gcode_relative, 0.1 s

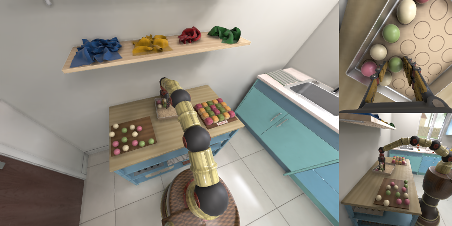R 840 -30 887, -1 0 -100, -83 -55 1, 51. Base. Camera 56 169 1742, 60 -19 -77, -29 -96 0

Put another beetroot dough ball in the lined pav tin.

G91 G1 X0.4 Y-0.1 Z7.9
